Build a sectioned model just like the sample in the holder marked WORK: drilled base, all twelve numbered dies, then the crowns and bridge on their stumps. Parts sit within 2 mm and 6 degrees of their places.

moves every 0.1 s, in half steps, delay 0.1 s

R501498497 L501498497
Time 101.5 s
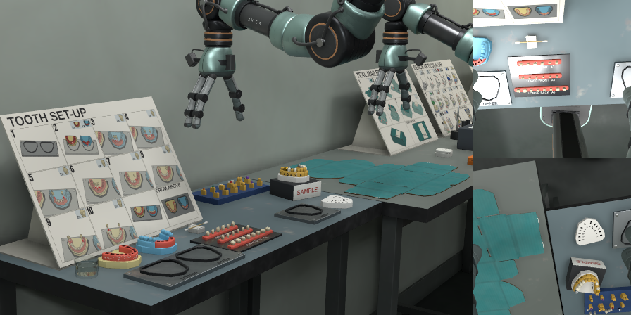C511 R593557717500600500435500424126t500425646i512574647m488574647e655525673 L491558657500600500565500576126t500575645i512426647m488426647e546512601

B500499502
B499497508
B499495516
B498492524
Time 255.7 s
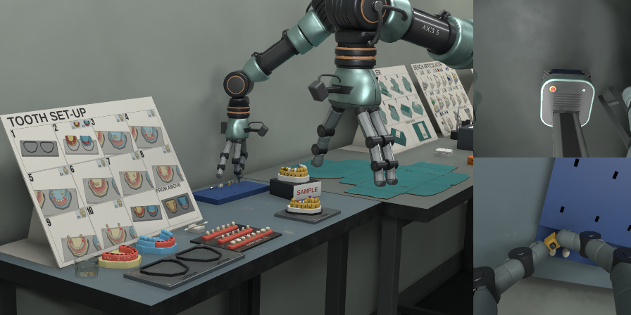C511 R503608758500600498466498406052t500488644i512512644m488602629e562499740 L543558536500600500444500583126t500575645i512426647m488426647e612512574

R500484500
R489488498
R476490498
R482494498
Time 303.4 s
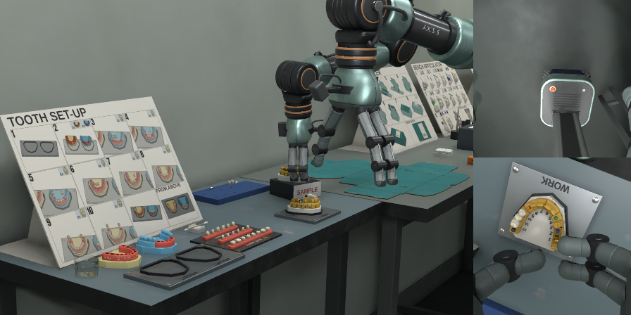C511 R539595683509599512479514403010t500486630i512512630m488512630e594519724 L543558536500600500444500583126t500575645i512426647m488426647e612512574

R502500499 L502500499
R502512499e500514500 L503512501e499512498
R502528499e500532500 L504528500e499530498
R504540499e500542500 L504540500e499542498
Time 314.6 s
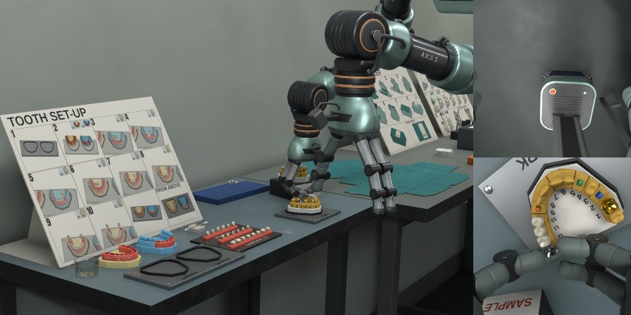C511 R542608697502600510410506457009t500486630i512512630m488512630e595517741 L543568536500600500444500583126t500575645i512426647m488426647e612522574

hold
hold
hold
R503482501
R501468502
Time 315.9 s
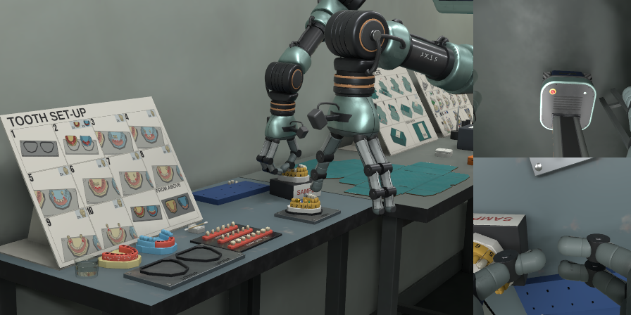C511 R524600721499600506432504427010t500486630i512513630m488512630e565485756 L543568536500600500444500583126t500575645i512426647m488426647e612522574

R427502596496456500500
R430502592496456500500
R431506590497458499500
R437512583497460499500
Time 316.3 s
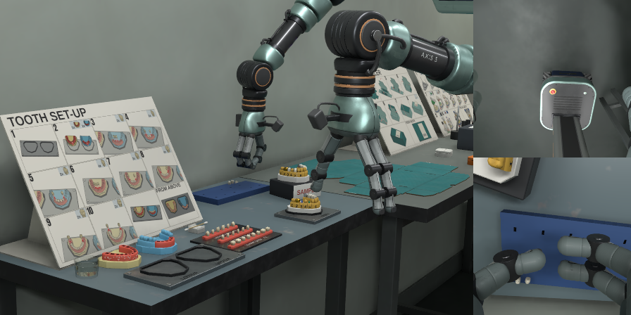C511 R507601741499600502459501409010t500486630i512513630m488512630e563487754 L543568536500600500444500583126t500575645i512426647m488426647e612522574

R448524571497466499500
R462536553499474498500
R479544529500482500500
R493542511
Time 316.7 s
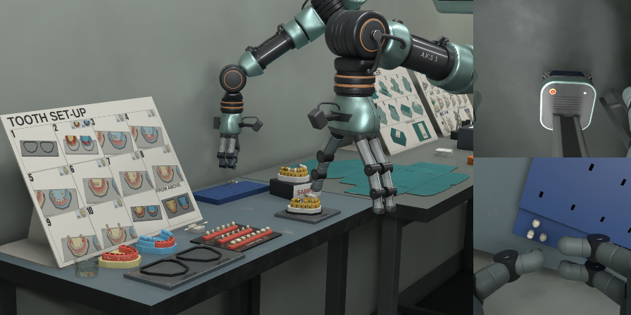C511 R497607755500600499479499402010t500486630i512513630m488512630e561503744 L543568536500600500444500583126t500575645i512426647m488426647e612522574

R503528501
R504510499
R504500499
hold
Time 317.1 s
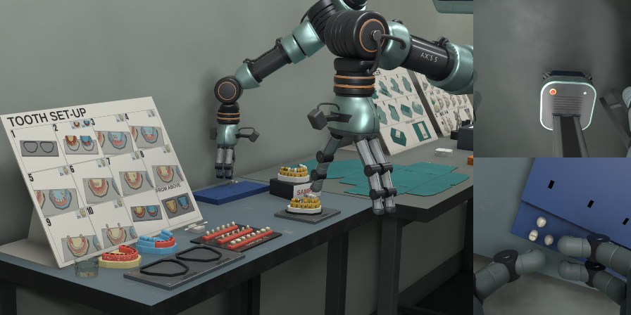C511 R496612755499600500482499402010t500486630i512513630m488512630e560507740 L543568536500600500444500583126t500575645i512426647m488426647e612522574

hold
R502500499500494500500
R504506499500488500500
R506512498500488500500
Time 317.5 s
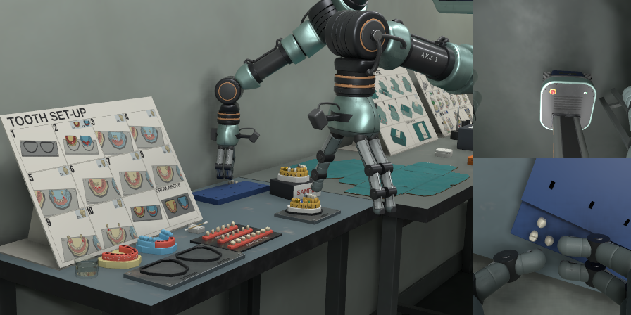C511 R496613755499600500484500401010t500486630i512513630m488512630e559508740 L543568536500600500444500583126t500575645i512426647m488426647e612522574

R504510499
R503506497
R504504499
hold
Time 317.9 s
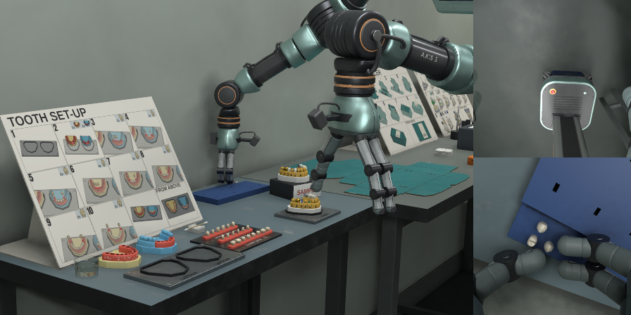C511 R496615755500600500488499401010t500486630i512513630m488512630e559510737 L543568536500600500444500583126t500575645i512426647m488426647e612522574

hold
Ri500498501
hold
Ri500498501
Ri500498501
Ri500498501
Ri500497500
hold
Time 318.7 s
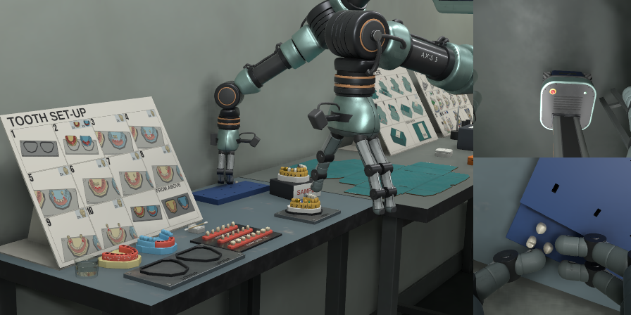C511 R496615755500600500488499401008t500486630i512510632m488512630e559510737 L543568536500600500444500583126t500575645i512426647m488426647e612522574

Ri500498499
Ri500498500
Ri500498500
hold
Ri500498500
hold
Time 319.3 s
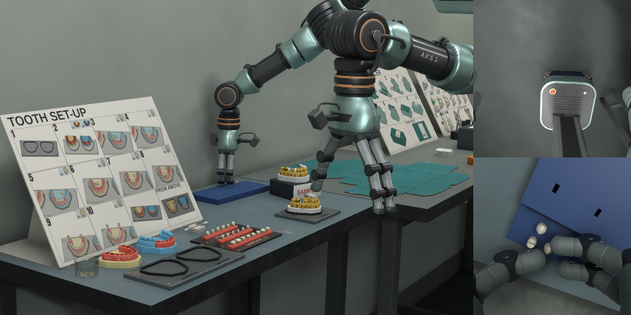C511 R496616755500600500488500401006t500486630i512506632m488512630e559510737 L543568536500600500444500583126t500575645i512426647m488426647e612522574

Ri500497500
R502498499i500495497
hold
hold
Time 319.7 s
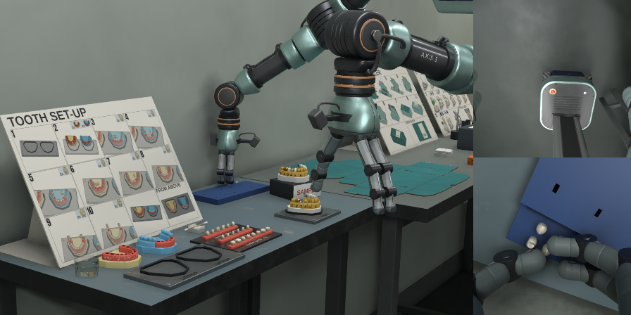C511 R496616755500600500488500401005t500486630i512503631m488512630e558510737 L543568536500600500444500583126t500575645i512426647m488426647e612522574

Rt500501499
Ri500499499
hold
hold
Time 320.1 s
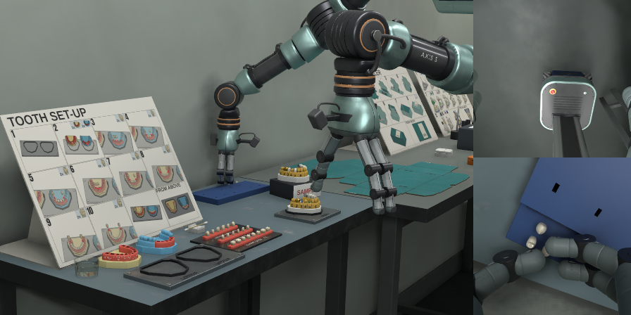C511 R496616755500600500488500401005t500486629i512503630m488512630e558510737 L543568536500600500444500583126t500575645i512426647m488426647e612522574

hold
Ri500498498
Ri500497498
hold
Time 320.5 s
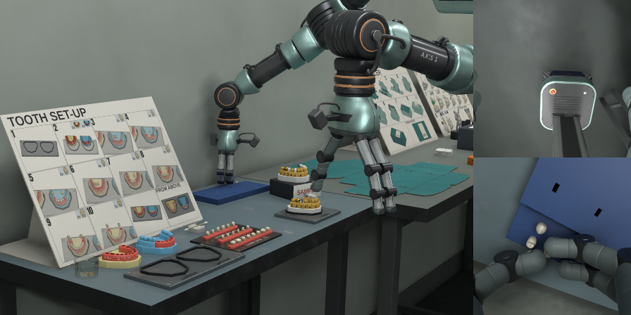C511 R496616755500600500488500401003t500486629i512501628m488512630e558510737 L543568536500600500444500583126t500575645i512426647m488426647e612522574

hold
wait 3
Ri500513503
R504498500
hold
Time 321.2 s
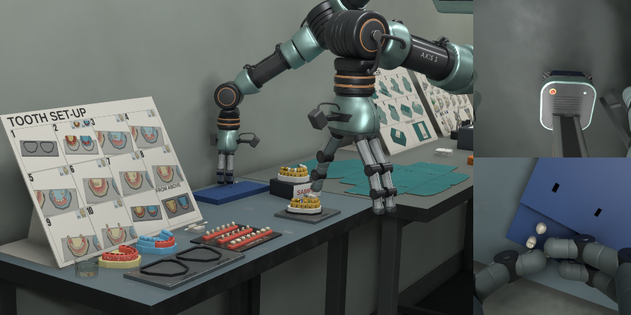C511 R496616755499600500488500401007t500486629i512508630m488512630e558510737 L543568536500600500444500583126t500575645i512426647m488426647e612522574

R504496500
Ri500503501
hold
R502496499
R500486500
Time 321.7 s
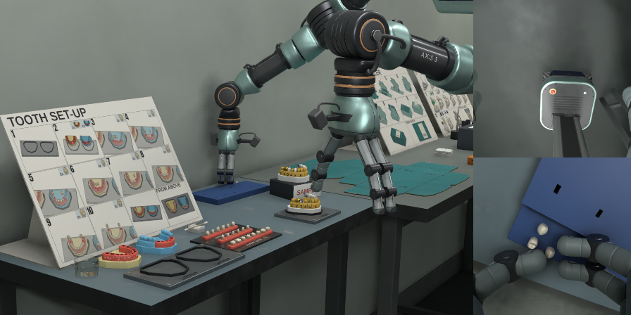C511 R496616755500600500488500401009t500486629i512512631m488512630e559510737 L543568536500600500444500583126t500575645i512426647m488426647e612522574

R502476499
R504478499500490500500
R504488499496478501500
R501494497493462503500
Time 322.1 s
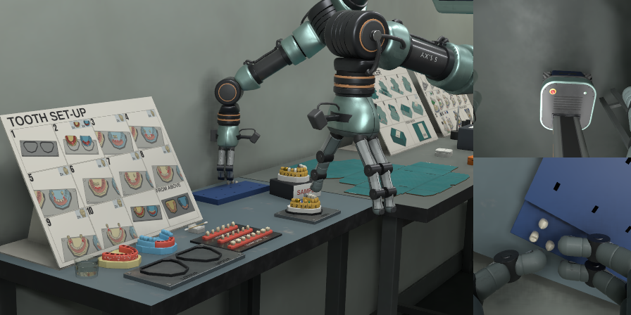C511 R496613755500600499493499400009t500486629i512513631m488512630e560507740 L543568536500600500444500583126t500575645i512426647m488426647e612522574

R501494497491452504500
R501496497493458503500
R501496497494472502500
R501498497496484501500
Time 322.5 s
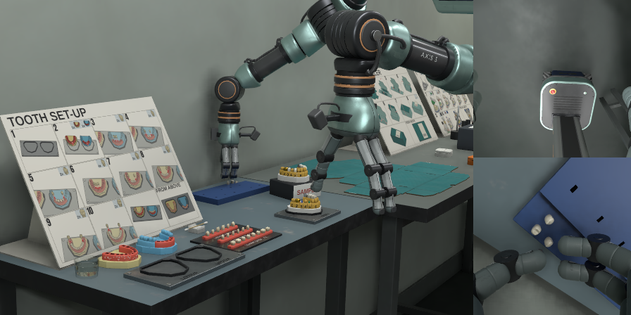C511 R496612755499600493523494403009t500486629i512513631m488512630e559507740 L543568536500600500444500583126t500575645i512426647m488426647e612522574

hold
R504498499500498500500
hold
hold
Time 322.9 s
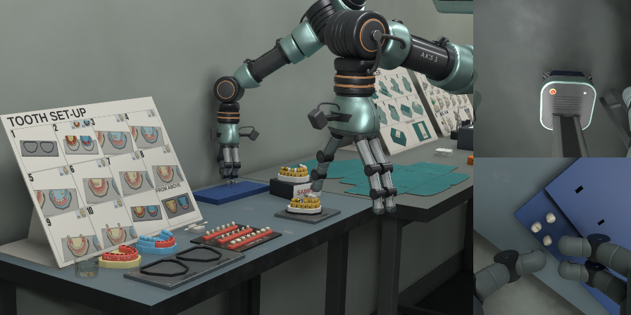C511 R496612755499600492528493404009t500486629i512513631m488512630e558507740 L543568536500600500444500583126t500575645i512426647m488426647e612522574

hold
R502502499501498502500
R502510499501496502500
R504512499
R504508499
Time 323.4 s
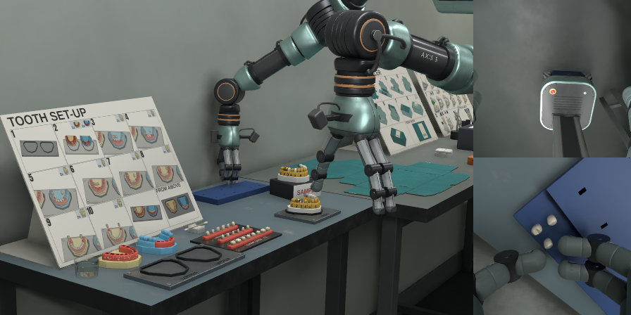C511 R496614755498600492529493405009t500486629i512513631m488512630e558509738 L543568536500600500444500583126t500575645i512426647m488426647e612522574

R504506499
hold
R502500499
R503498501i500499500
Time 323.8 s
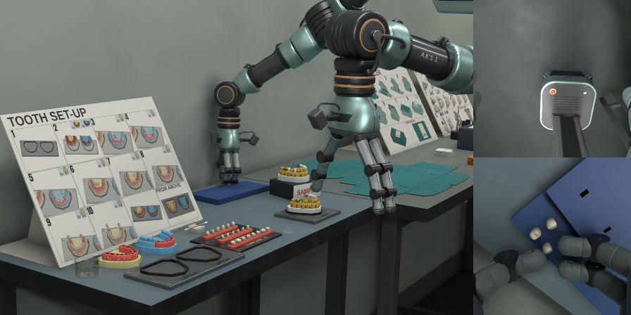C511 R496616755498600492530493405009t500486629i512513631m488512630e557510736 L543568536500600500444500583126t500575645i512426647m488426647e612522574

hold
hold
Ri500498501
Ri500498501
hold
Ri500499500
Ri500499500
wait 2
Ri500499500
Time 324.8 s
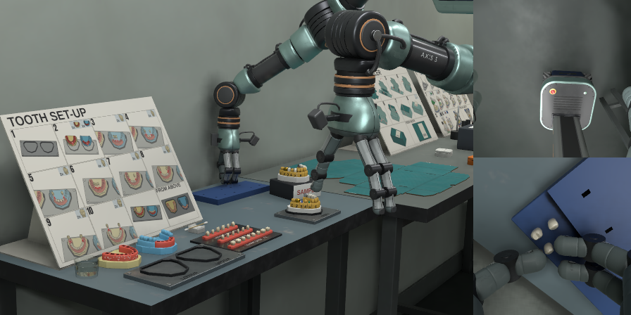C511 R496616755498600492529493405007t500486629i512509631m488512630e557510736 L543568536500600500444500583126t500575645i512426647m488426647e612522574

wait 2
Ri500497500
Ri500497499
Ri500496499
Ri500496498
hold
Ri500496498
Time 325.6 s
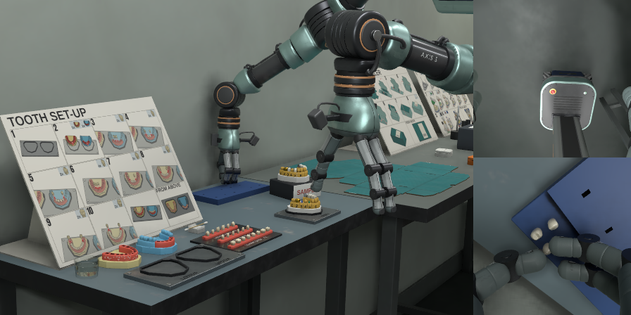C511 R496616755498600492529493405005t500486629i512505630m488512630e557510736 L543568536500600500444500583126t500575645i512426647m488426647e612522574

hold
hold
hold
R502484499i500498499
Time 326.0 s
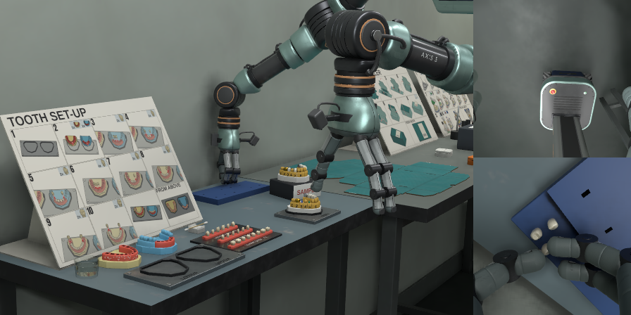C511 R496616755498600492529493405006t500486629i512504630m488512630e557510736 L543568536500600500444500583126t500575645i512426647m488426647e612522574

R502470499
R503460501
R506460498
R513466482
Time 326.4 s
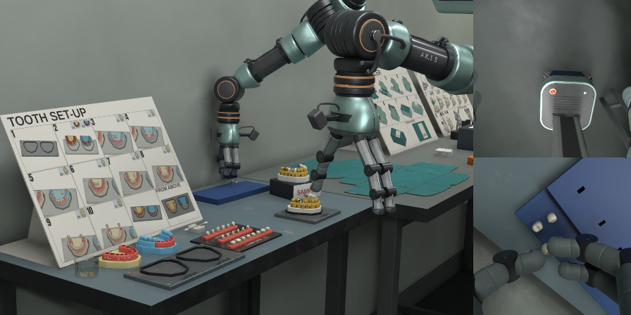C511 R496610755498600493529494405006t500486630i512504630m488512630e560504743 L543568536500600500444500583126t500575645i512426647m488426647e612522574

R523474464501500502500
R539484438503500501500
R553492420503500501500
R552504421503500501500
